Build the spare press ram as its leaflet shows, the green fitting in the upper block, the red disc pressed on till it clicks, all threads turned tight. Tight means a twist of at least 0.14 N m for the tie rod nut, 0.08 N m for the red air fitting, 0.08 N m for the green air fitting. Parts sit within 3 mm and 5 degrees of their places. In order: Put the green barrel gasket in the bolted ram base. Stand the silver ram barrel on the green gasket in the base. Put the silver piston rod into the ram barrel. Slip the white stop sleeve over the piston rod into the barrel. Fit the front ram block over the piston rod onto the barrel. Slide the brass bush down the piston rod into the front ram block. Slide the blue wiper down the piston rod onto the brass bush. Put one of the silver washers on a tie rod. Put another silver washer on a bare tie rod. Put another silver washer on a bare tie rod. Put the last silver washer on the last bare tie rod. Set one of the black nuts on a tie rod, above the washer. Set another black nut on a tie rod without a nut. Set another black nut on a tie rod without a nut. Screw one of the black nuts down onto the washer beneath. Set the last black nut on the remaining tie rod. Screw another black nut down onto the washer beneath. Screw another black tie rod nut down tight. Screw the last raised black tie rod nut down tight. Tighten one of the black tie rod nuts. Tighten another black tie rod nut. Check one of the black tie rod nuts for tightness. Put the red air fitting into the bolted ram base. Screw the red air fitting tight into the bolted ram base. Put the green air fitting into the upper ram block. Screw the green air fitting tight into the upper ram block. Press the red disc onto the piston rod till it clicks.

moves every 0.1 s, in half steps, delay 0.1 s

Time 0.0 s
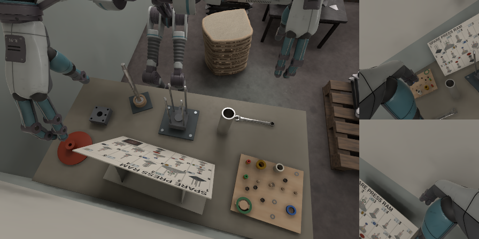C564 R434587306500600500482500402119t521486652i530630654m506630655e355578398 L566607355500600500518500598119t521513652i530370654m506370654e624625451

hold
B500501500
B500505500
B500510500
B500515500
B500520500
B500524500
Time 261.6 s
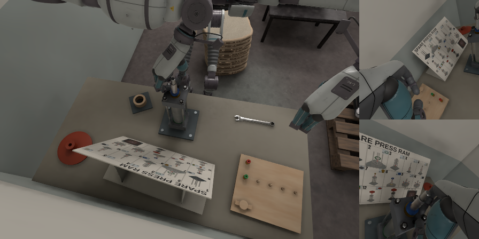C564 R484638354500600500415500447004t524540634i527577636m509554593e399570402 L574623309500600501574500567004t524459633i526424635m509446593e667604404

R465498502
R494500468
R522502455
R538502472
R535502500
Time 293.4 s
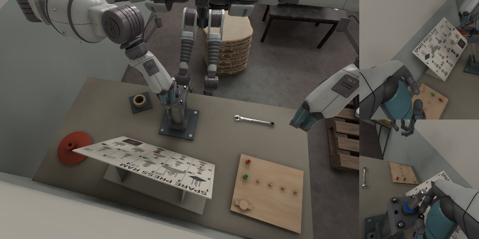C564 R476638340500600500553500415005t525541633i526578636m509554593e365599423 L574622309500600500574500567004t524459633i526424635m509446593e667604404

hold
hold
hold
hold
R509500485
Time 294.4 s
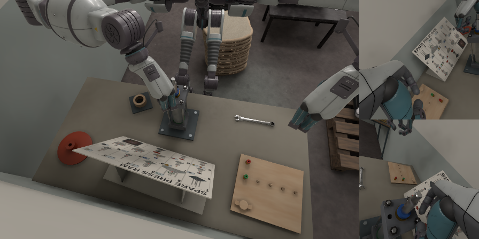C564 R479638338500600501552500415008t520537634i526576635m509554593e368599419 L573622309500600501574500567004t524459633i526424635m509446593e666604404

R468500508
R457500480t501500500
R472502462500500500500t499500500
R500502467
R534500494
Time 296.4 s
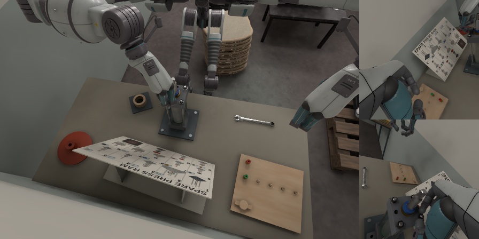C564 R476638340500600499553500415005t525541633i526578636m509554593e365600423 L574622309500600501574500567004t524459633i526424635m509446593e667604404

R536500492e521486475
R547498521
R530498538
R500500535
R468502506t501502499
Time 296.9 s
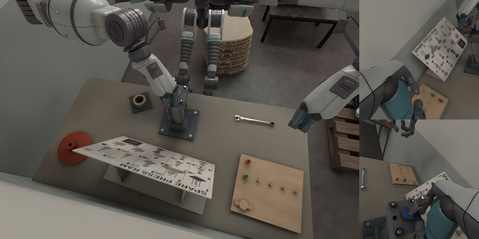C564 R481638340500600500553500415005t523539634i526576635m509554593e368598420 L574622309500600501574500567004t524459633i526424635m509446593e666604404

R455502480
R474502465
R502502468
R534500492t500499500e523486474
R545498520e520482481
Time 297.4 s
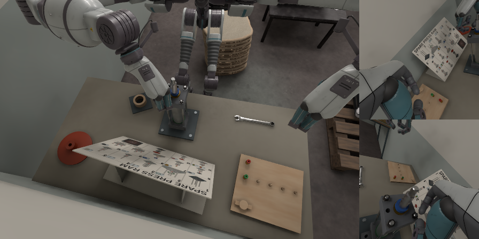C564 R475639337500600500553500415003t525541633i526576635m509554593e366600421 L573622309500600501574500567004t524459633i526424635m509446593e666604404

R530498538e502492500
R501500537t505505499e487502518
R468502506e481506525
R455500482t500501500e484506521
R463502477
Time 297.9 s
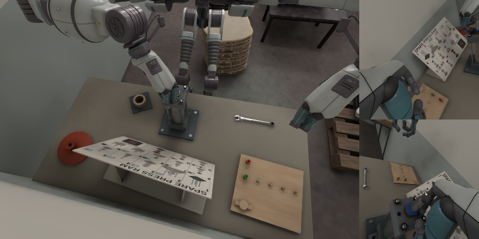C564 R479638342500600499553499415004t525541633i527577636m509554593e366599422 L574622309500600501574500567004t524459633i526424635m509446593e667604404

hold
R496502499
hold
hold
hold
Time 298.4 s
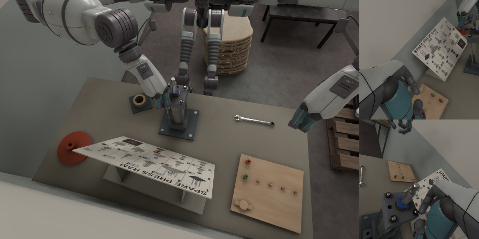C564 R474638339500600500553500415003t524541633i526576635m509554593e364600424 L574622309500600501574500567004t524459633i526424635m509446593e666604404

hold
hold
R502500500
hold
hold
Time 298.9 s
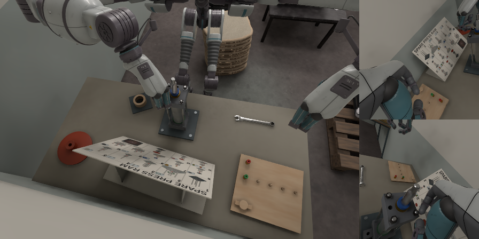C564 R474638339500600500553500415003t524541633i526576635m509554593e364600424 L574622309500600501574500567004t524459633i526424635m509446593e666604404

hold
R508500499500476500500
R516500499500454500500
R518500499500444500500
R518500499500442500500e513520476
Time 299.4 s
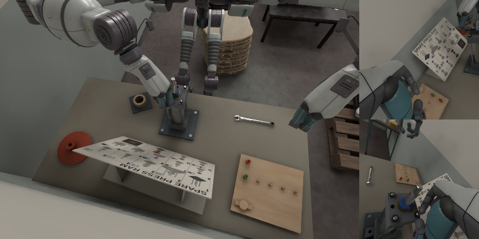C564 R476638339500600500565500424004t524541633i526577636m509554593e365602422 L574622309500600501574500567004t524459633i526424635m509446593e666604404

R512500500500442500500
R506500499502446498500t500501500i500498500
R502500498502466498500t500504500i501495500
hold
Rt500499500i501495500
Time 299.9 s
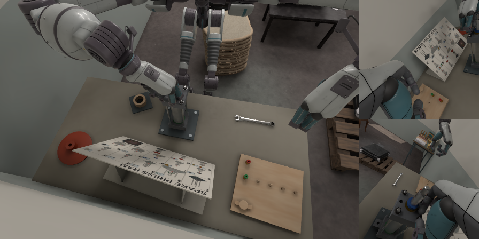C564 R479638339500600500592500461002t524542633i527574635m509554593e368608416 L574622309500600501574500567004t524459633i526424635m509446593e667604404

R500502502i500495500
Ri500498500
R498502500500504502500t500508497i501494496m500500498
R498502500500516500500t502516493i503487492m500500496
R498500500500528500500t503522489i504482488
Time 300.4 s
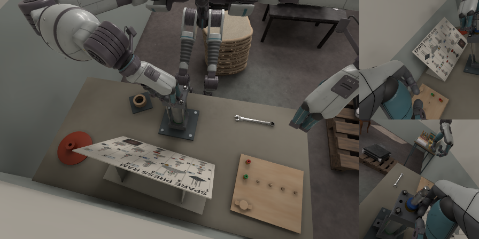C564 R479638339500600500592500461000t524542633i527569636m509554592e368608416 L574622309500600501574500567004t524459633i526424635m509446593e667604404

R498500500500536500500m500500496e491478519
R498502502500540500500t503522488i503480487m500500496
R496502499500540500500m500500496
R496502499500540500500m500500496
R496502499498540500500e496476513
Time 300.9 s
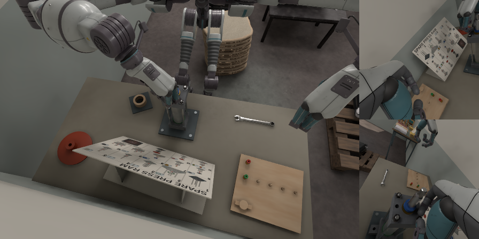C564 R479638339500600501576500435000t523543634i527570636m509554585e366603420 L574622309500600501574500567004t524459633i526424635m509446593e666605404

R496502499498540500500m500500496
R496502501500540500500
R496502501500540500500
R496502501500540502500m500501498
R498502502500540502500e514474492
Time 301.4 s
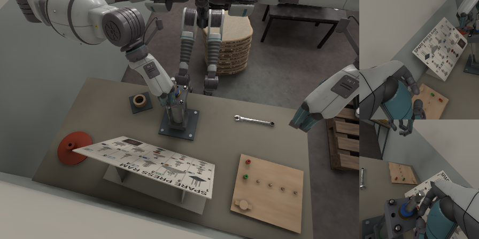C564 R478638339500600500549500413000t522543634i527570636m509554580e367598421 L574622309500600501574500567004t524459633i526424635m509446593e667604404

R496502501500540500500
R496502501500540500500
R496502501500540500500
R496502501500542500500e521472485
R495502503500542502500
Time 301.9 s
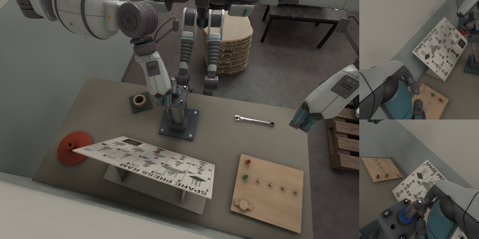C564 R479638339500600500517500401000t520543634i527571636m509555579e370592418 L574622309500600501574500567004t524459633i526424635m509446593e666604404

R495502503500538502500t509522487
R495502503500524500500
R493502503500512500500
hold
hold
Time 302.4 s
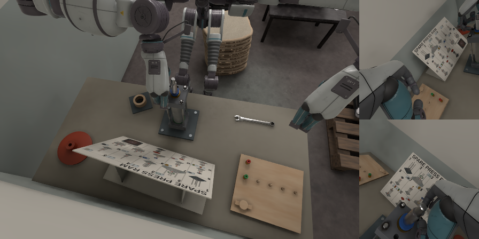C564 R479638339500600500492500400000t518543634i528571636m509555579e374588415 L574622309500600501574500567004t524459633i526424635m509446593e666604404

R498500502500500500500
Rt512523487
hold
hold
R500500500500500500500
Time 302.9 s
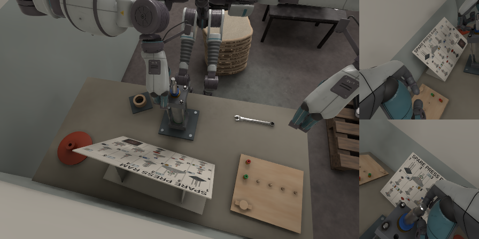C564 R479638339500600500492500400000t520543634i528571637m509555579e375588415 L574622309500600501574500567004t524459633i526424635m509446593e666604404

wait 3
Rt511522487i504481487
R498500502500502500500t505511495i501490495
R493502503t499500500i501500500
R493502503500504502500i501500500
Rt499499500i500501500
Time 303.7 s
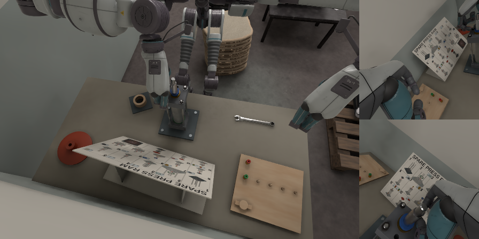C564 R479638339500600500492500400000t520543634i527571637m509555579e374588415 L574622309500600501574500567004t524459633i526424635m509446593e667604404

Rt500498500i500501500
Rt500497500i500502500
Rt500495500i499505500
Rt500497500i499505499
Rt501499500m500499503
